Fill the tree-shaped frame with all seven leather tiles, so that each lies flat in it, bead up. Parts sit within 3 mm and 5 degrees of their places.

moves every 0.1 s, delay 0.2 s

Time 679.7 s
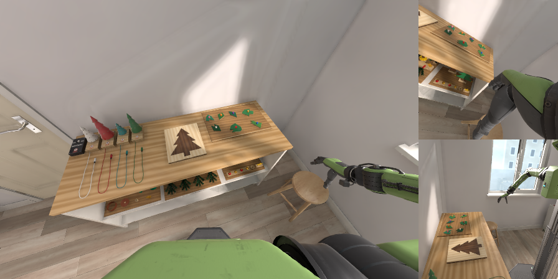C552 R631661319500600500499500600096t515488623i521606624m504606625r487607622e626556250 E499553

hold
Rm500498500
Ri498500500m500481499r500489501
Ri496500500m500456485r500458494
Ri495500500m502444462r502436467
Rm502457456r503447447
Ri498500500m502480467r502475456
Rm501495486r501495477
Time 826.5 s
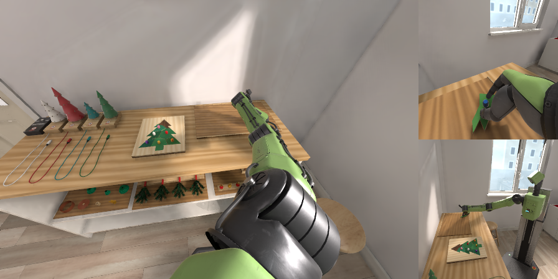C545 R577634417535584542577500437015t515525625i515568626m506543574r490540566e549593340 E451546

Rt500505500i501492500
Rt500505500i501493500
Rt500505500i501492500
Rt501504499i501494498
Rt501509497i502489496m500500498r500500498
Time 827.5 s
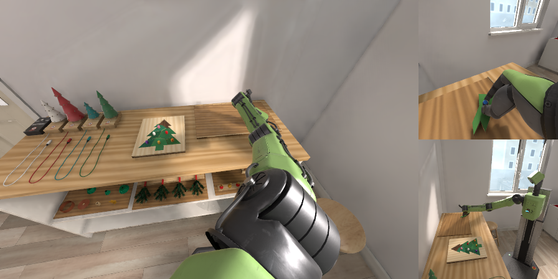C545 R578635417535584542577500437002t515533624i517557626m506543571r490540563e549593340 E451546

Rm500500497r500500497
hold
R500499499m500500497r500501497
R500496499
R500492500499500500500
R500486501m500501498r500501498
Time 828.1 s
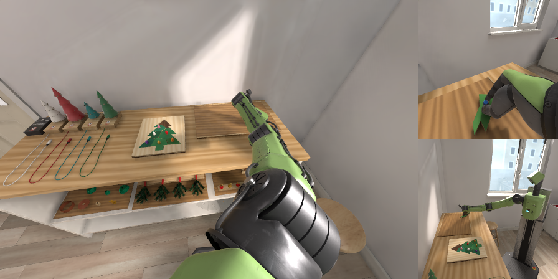C545 R578634417535584542577500436002t514533624i516557626m506543566r490541559e549593340 E451546

R499481502500498499500
R496480507502493498500
R493483513503488497500
R490489516503484496500
R489495516504483496500
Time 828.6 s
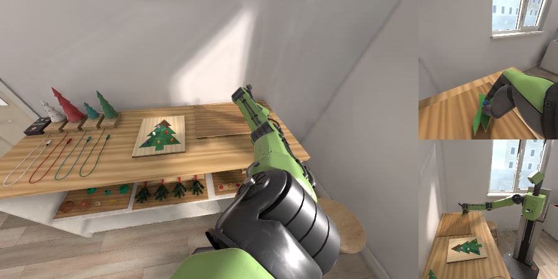C545 R577627418534583544580499440003t514533624i516557626m506545564r490542556e551591340 E451546

R488497516504484496500
R488497515504483495500
R489497515504483495500
R489498514504484495500
R489498514505484495500
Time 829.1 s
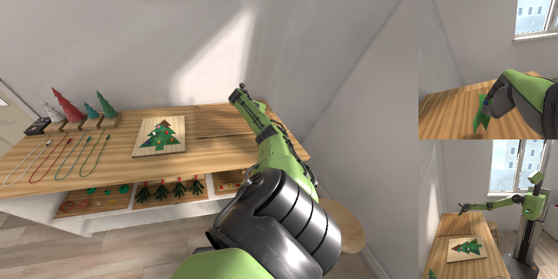C545 R571623427525577558594495466003t514533624i516557626m506545564r490542556e556593337 E451546

R490498514505484495500
R491498513505484495500
R491498513505484495500t504515495m500501499r500501500
R492499512505483495500
R492499512505483495500
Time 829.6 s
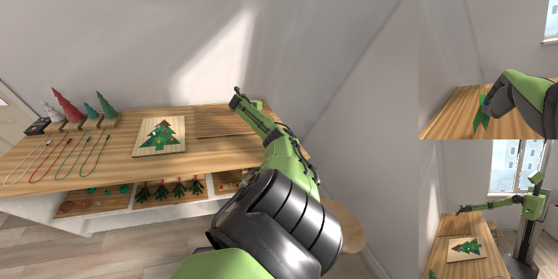C545 R565622435512570570599487495003t514533624i516557626m506545564r490542556e562593334 E451546

R493499511505484496500
R493499511504484496500
R493499510504483496500t501516495
R493499509503483497500
R493499507503483497500
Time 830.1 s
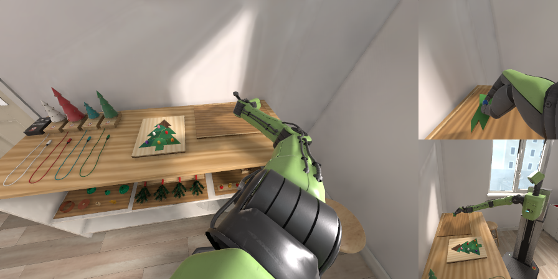C545 R560621442495564577595478524003t516533624i516557626m506546563r490543556e569589331 E451546

R494499506502483497500
R494500505501482497500
R494500504500482498500
R494500502499483498500
R493500501498483498500
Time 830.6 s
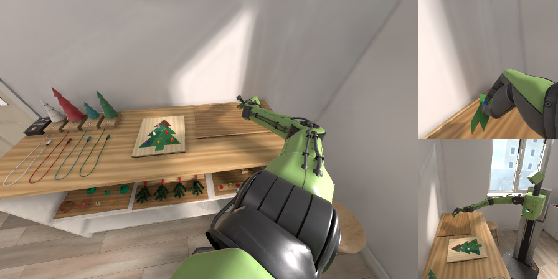C545 R556621445474562574580472552003t516533624i516557626m506546563r490543556e575581330 E451546

R493499499497482498500
R493499498496483498500
R493500496495483498500
R493500495495483497500
R493500493495483497500
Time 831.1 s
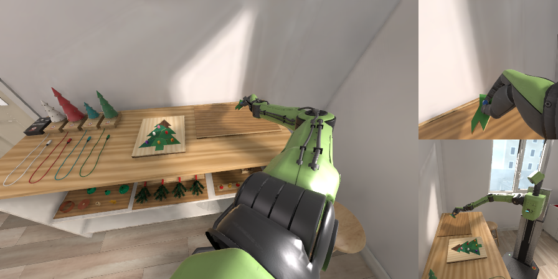C545 R552621445454566559558472576003t516533624i516557626m506546563r490543556e578571331 E451546

R493500491494484497500
R493500489494484497500
R493499488494484497500
R494500486493484497500t500515495
R494501484493484497500
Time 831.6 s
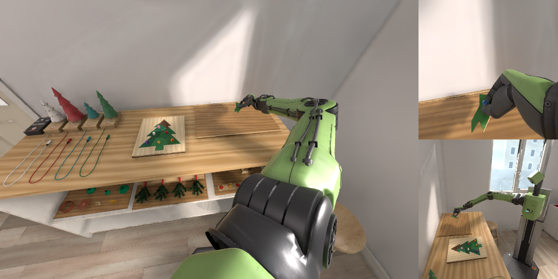C545 R548621440443574536530478593003t516533624i516557626m506546563r490543556e577564333 E451546

R494502482494484497500
R494502481494484497500
R495502479494483497500
R495501477494483498500
R496502476494483498500
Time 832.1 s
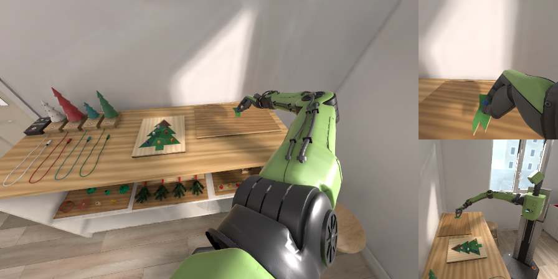C545 R544623430440580509500489599003t515533624i516557626m506546563r490543556e575560335 E451546

R497503475495483498500
R497503474495483499500
R498502474495484499500
R499501478496486499500
R500500483497490500500
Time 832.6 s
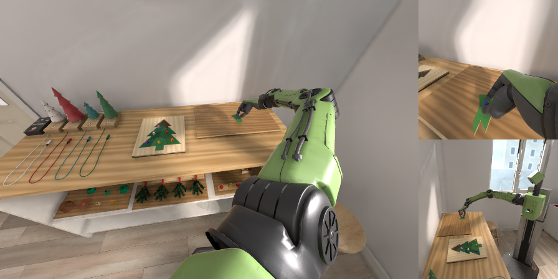C545 R543624416444581483469499595003t515533624i516557626m506546563r490543556e574558336 E451546

R500500490498495500500
R500499496499498500500
hold
hold
R501500500 B500500502
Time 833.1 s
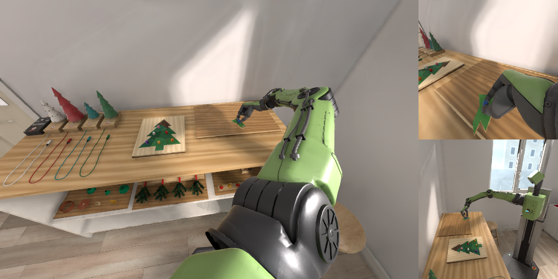C545 R543624409449580470455504589003t515533624i516557626m506546563r490543556e573558336 E451546

B503500509
R500500500 B509500522
R497500501 B516501540
B523501559
R495500501t503515495 B528502572
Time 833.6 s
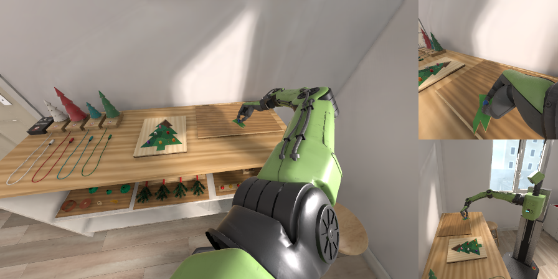C545 R543624409448580470455504589003t514533624i516557626m506546563r490543556e572558337 E451546

B530503581
B531504586
B531504583
B530504575
B526503565
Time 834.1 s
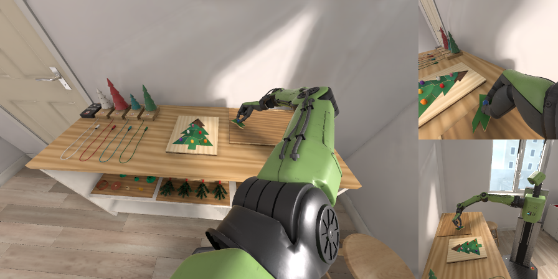C545 R542624409448580470454504589003t515533624i516557626m506546563r490543556e573558336 E451546

B521503552
B514502535
R502499499 B507502517
R504499499
hold
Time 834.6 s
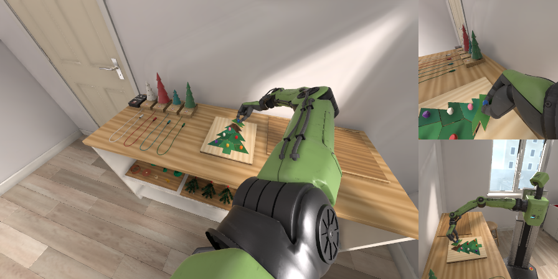C546 R542624408449581470454504589003t515533624i516557626m506546563r490543556e574558336 E451546

R502500499
hold
hold
hold
R501505500501502500500 B500500500
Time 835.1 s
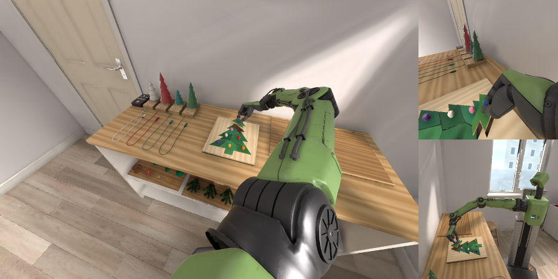C545 R543624409449580470455504589003t515533624i516557626m506546563r490543556e573558336 E451546

R501511501502503500500
R500513501503503499500
R500512500504501499500
R500509499503500499500
R500506499502500499500
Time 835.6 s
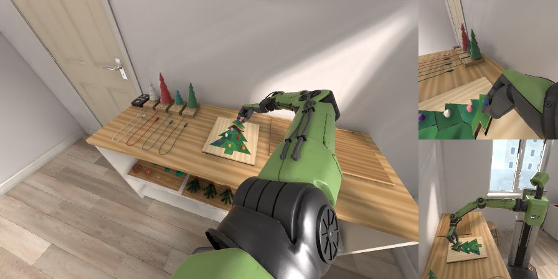C545 R543628409448581474458502591003t515533624i516557626m506546563r490543556e574560335 E451546

R499503500
hold
hold
hold
hold
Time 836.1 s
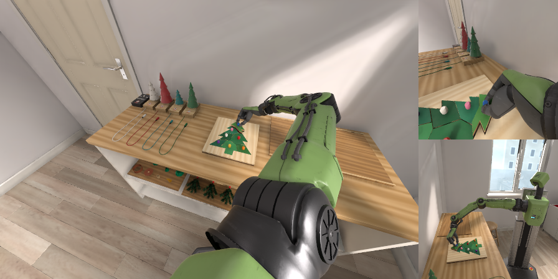C545 R543631409449583477458499591003t515533624i516557626m506546563r490543556e575561335 E451546

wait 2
R500500500
R500501499501500500500
R500503499
R500504499502500499500
R500504500
R500504499501500499500
R499505499501500499500t501515496i503483494
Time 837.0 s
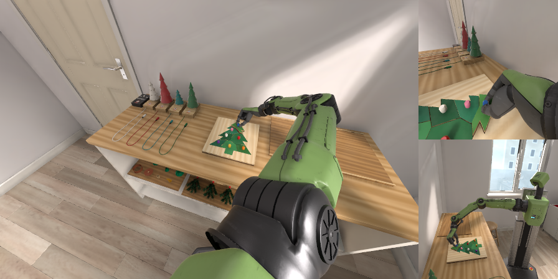C545 R543633409450584478457498590003t515533624i516557626m506546563r490543556e576561334 E451546

R499505499502500499500
R500503500
R500501500
hold
hold
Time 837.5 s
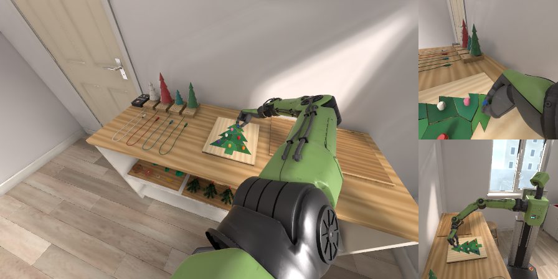C545 R543635409451585480457497590003t515533625i517557626m506546563r490543556e576562334 E451546

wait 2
Rt501508498i501491497
R500500500t500499500i500499500
R500499500t500498500i500501500
R500498500t500497500i500503500
R500495500499499500500t500497500i500504500
R501491501499499501500t500493499i499510499m500500502r500499502
R504487503499499501500t500494499m500498506r500498506
R508482505t500501500i499502499m500499504r500497507
R515476508t500496500i499506500m500499507r500498506
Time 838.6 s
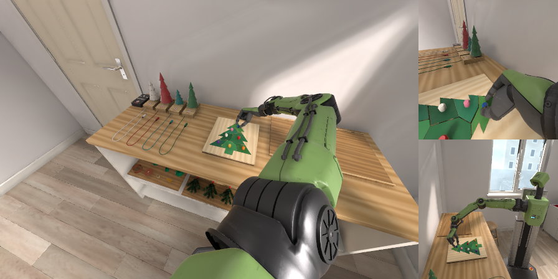C545 R544632409450584478456497590013t515527625i516565626m506545564r490543557e576561334 E451546

R522472511501501499500t500488500i500513500m500501504r500499505
R525469511501502499500i500513500
R525468510501503499500t500491500m500500502
R523467508502502499500m500499503
R522468505502502499500
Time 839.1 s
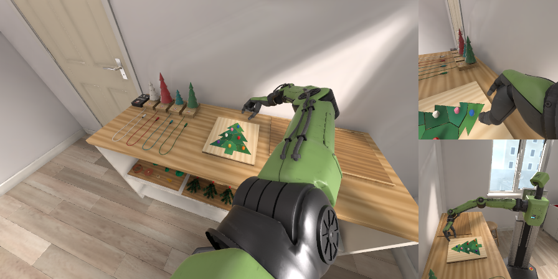C545 R554618414451585480458497591032t515515624i515579626m506545571r490540565e574558336 E451546

R517474503501502499500
R511482502
R505491500
R501498500500500500500
R500500500
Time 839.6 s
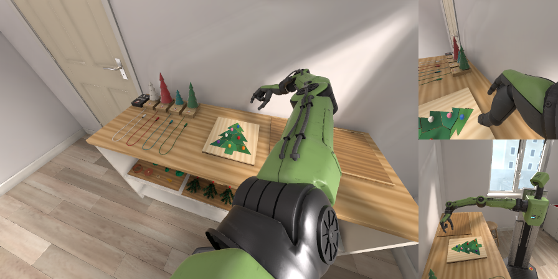C545 R563605417451586484461495592034t515513624i515580626m506544574r490540566e572556338 E451546

hold
hold
hold
hold
hold
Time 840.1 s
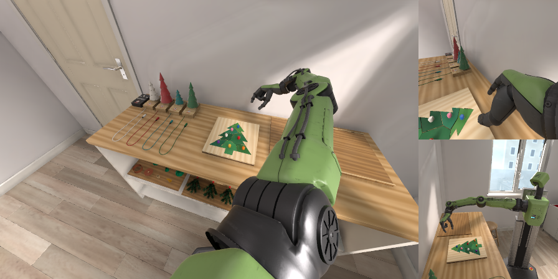C545 R563604417451586484461495592034t515513624i515580626m506544574r490540566e572555338 E451546

hold
hold
hold
hold
hold
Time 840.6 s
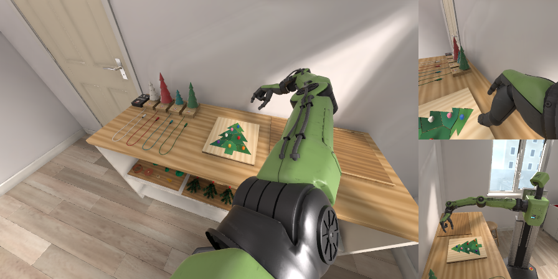C545 R563604417451586484461495592034t515513624i515580626m506544574r490540566e571555338 E451546

done
